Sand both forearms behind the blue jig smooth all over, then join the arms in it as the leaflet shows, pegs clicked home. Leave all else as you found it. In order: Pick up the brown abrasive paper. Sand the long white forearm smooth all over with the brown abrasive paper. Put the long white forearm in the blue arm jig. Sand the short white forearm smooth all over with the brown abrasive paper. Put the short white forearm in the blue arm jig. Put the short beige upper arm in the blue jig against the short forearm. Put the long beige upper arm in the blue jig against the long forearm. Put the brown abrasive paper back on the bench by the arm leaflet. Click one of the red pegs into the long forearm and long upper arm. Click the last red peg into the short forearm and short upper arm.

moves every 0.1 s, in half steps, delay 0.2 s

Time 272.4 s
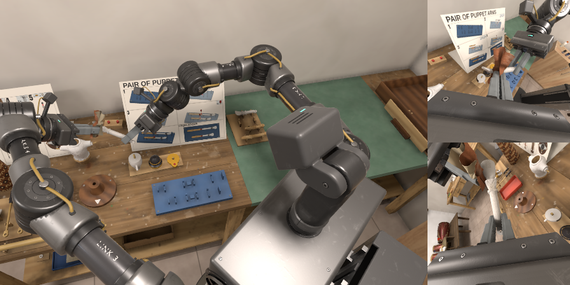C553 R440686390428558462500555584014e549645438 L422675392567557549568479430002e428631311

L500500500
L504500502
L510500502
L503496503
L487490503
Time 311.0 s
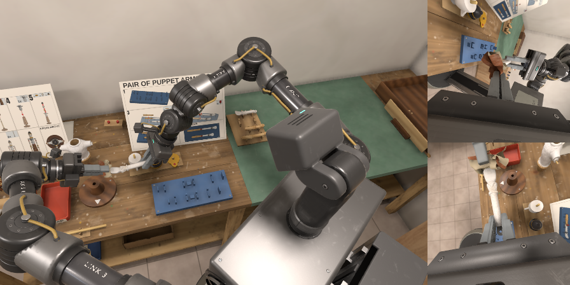C553 R455705380448583481467502594014e538633430 L430699370586542530539409515002e419645298

hold
hold
hold
L505500496
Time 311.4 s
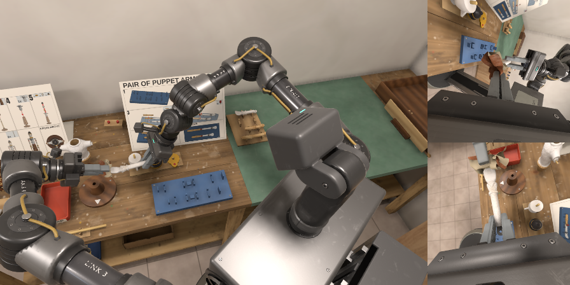C553 R455705380448583481467502594014e538634430 L430699370586542530539409515002e419645298

L506500492
L500500506
L493500519
L501500504
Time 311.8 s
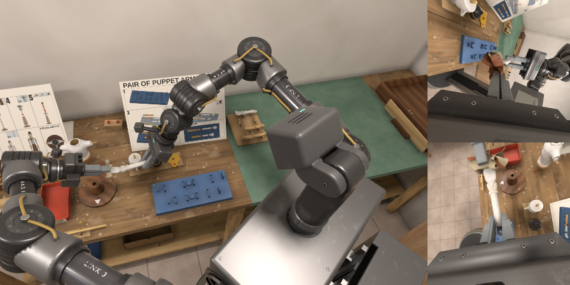C553 R455705380448583480467502594014e538634430 L430699370586542530539409515002e418645297

L511500482
L505500490
L495500515
L499500508
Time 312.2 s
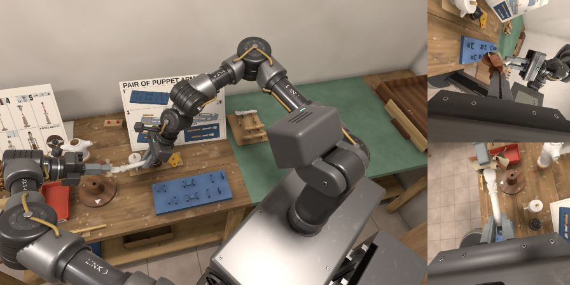C553 R455706381448583480467502594014e539634430 L430699370586542530539409515002e418645297

L509502489
L505500496
L495500515
L500500506
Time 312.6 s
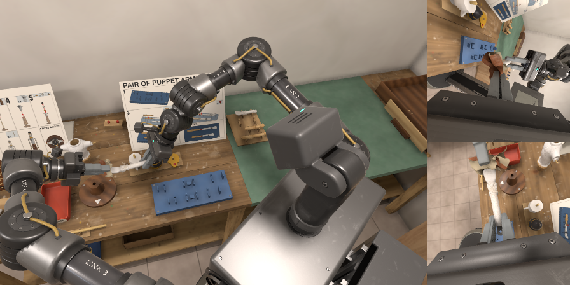C553 R455706381448583480467502594014e539634430 L430699370586542530539409515002e418645297

L509500486
L506500495
L496500517
L499500508
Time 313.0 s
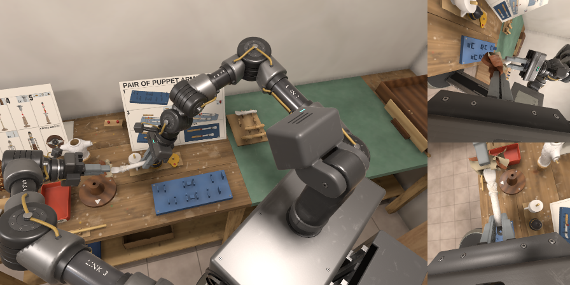C553 R455706380448583480467502594014e539634430 L430699370586542530539409515002e418645297

L509500486
L506500495
L495500515
L499500508
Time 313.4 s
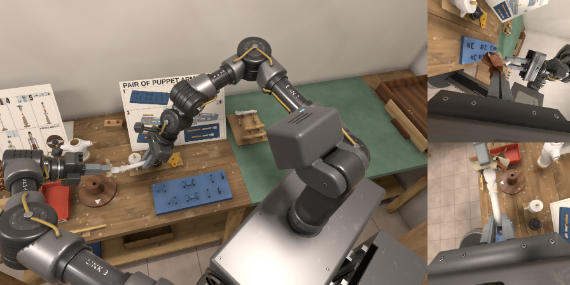C553 R455706380448583480467502594014e539634430 L431699370586542530539409515002e418645297

L509500486
L506500495
L495500515
L499500508
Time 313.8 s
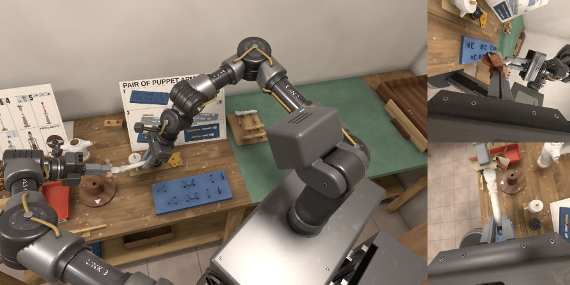C553 R455706381448583480467502594014e539633430 L431699370586542530539409515002e418645297

L508500488
L505500496
L495500515
L501500507
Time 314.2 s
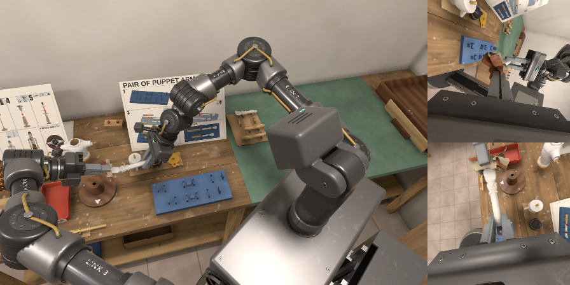C553 R455706380448583480467502594014e539634430 L431699370586542530539409515002e418645297

L509500486
L505500496
L495500515
L499502508
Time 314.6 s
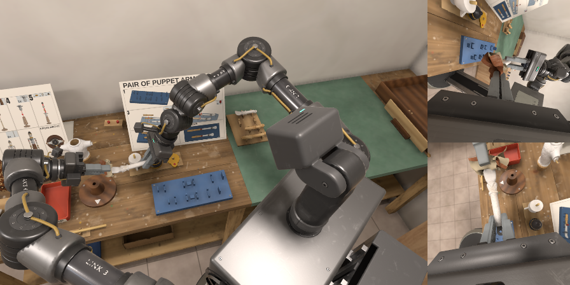C553 R455706380448583480467502594014e539633430 L431699370586542530539409515002e418645297

L509500486
L506500495
L495500515
L499502508
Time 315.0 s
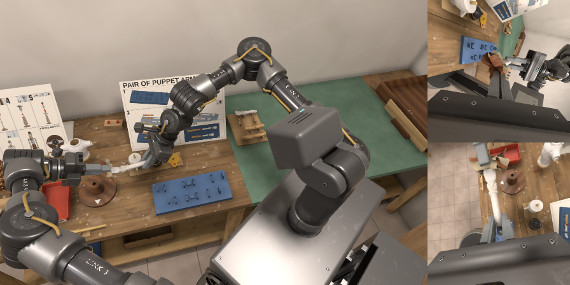C553 R455706380448583480467502594014e539633430 L431699370586542530539409515002e418645297

L508500488
L505500496
L496498517
L500500506
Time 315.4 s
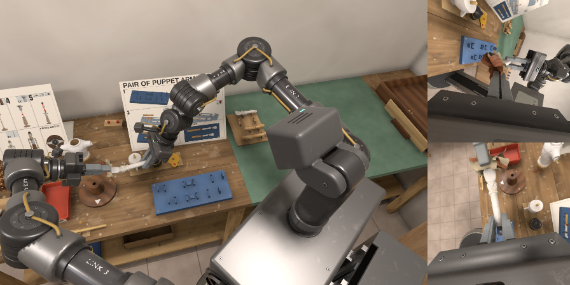C553 R455706380448583480467502594014e538633430 L431699370586542530539409515002e418645298

L509500486
L505500496
L495500515
L498500507
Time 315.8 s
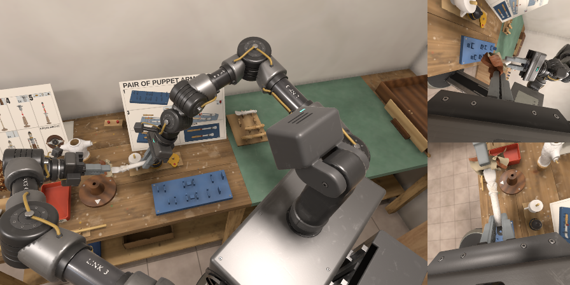C553 R455706380448583480467502594014e538633430 L431699370586542530539409515002e418645298

L509500486
L505500496
L495500515
L498500507
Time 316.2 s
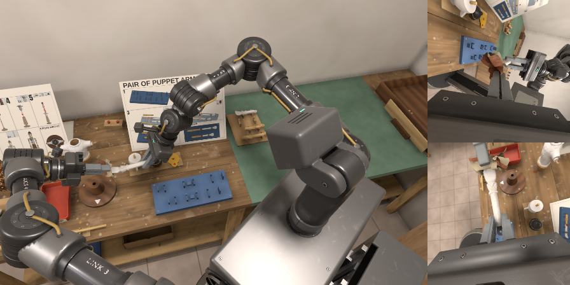C553 R455706380448583480467502594014e538633430 L431699370586542530539409515002e418645298

L509500486
L506500495
L495500515
L498500507
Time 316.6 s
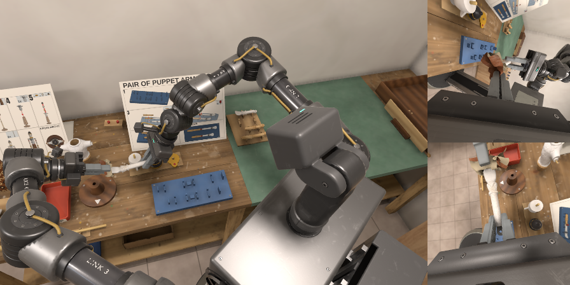C553 R455706380448583480467502594014e538633430 L431699370586542530539409515002e418645298

L508500488
L506500495
L495500515
L498500507
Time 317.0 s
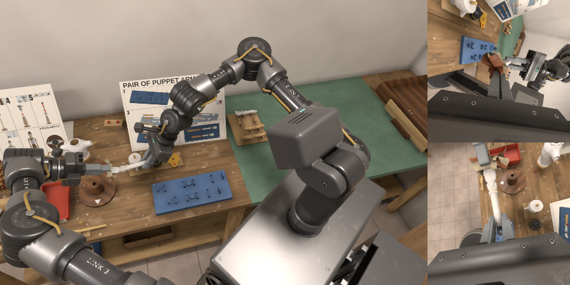C553 R455706380448583480467502594014e539634430 L431699370586542530539409515002e418645298

L509500486
L508500485
L500500500
L496500511
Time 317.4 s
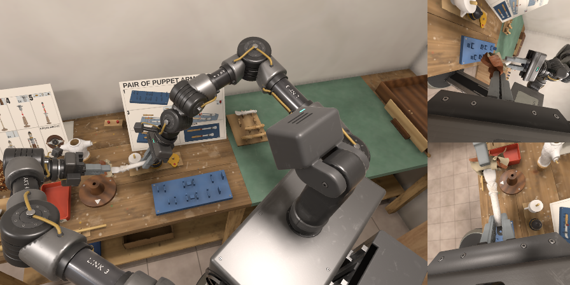C553 R455706380448583480467502594014e539633430 L431699370586542530539409515002e418645297

hold
L502500506
hold
hold
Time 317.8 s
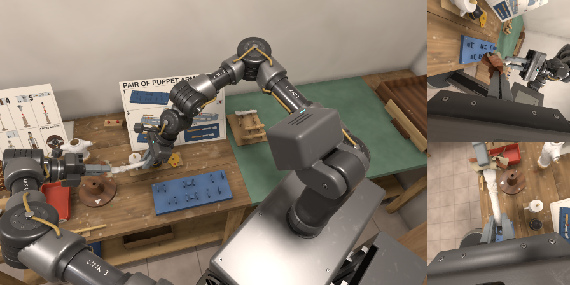C553 R455706380448583480467502594014e538633430 L430699371586542530539409515002e419645300

hold
hold
hold
L494498500
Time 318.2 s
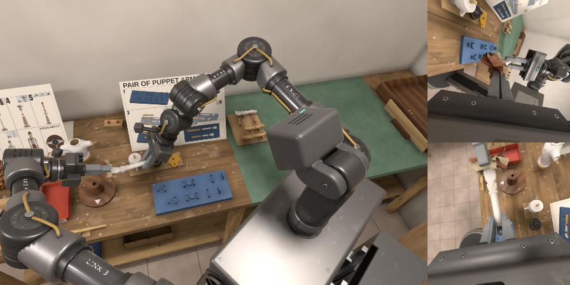C553 R455705380448583481467502594014e538633430 L430699370586542530539409515002e419645300

L488496495
L480500496
L479508500
L476516505
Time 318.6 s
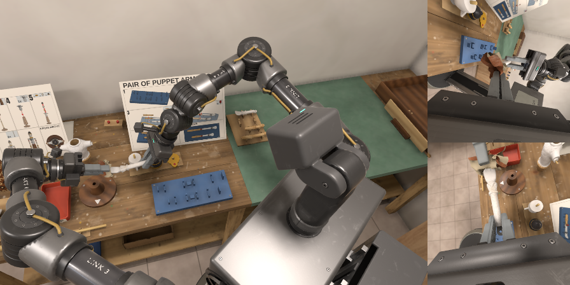C553 R455705380448583480467502594014e538634430 L429699370586542530539409515002e420645301

L477518510500500503500
L475516514496500511500
L480506520493500522500
L504470531488500532500
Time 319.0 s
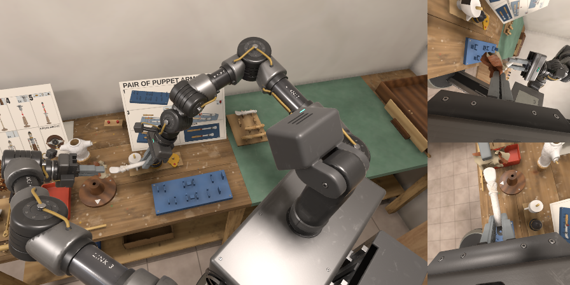C553 R455705380448583480467502594014e538634430 L424701371585543529540410515002e422648306

L531438542486500536500
L541444541489502536500
L535476533491502532500
L525502523491500524500
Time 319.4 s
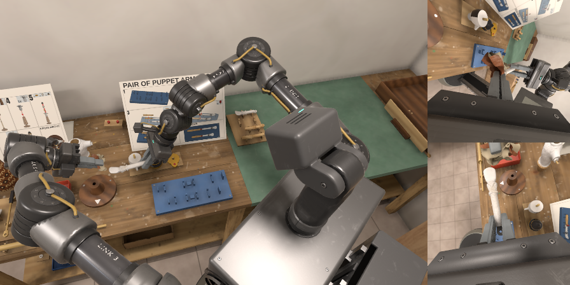C553 R455706380448583480467502594014e538634430 L426695378575561525558421521002e426634310

L520508517493500514500
hold
L505502503500500503500
hold
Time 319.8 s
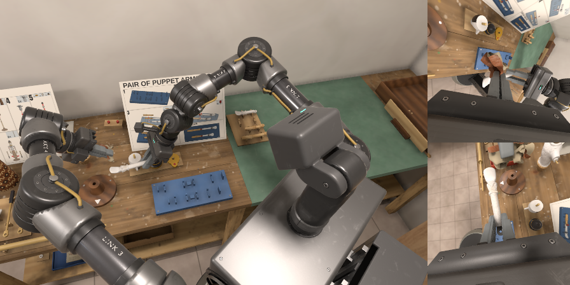C553 R455706380448583480467502594014e538634430 L431695382565573522568431525002e429630312

hold
hold
L500500500
hold
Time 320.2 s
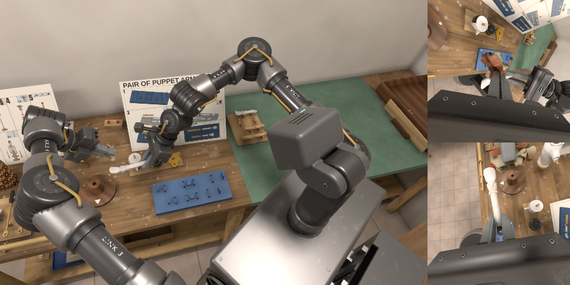C553 R455705380448583480467502594014e538634430 L431695382565573522569432525002e429630312

hold
hold
L501500502
L501500502
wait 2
L516498488
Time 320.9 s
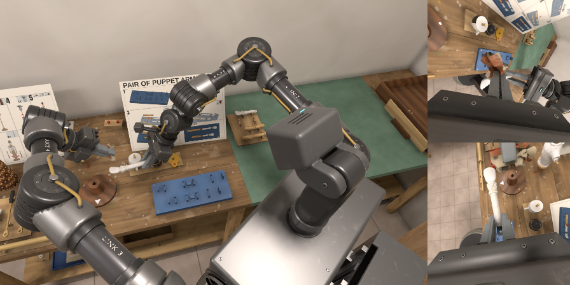C553 R455705380448583480467502594014e538634430 L431695383565573522569432525002e429630312

L531498475
L542498469500500497500
L543498470
L540504479500500497500
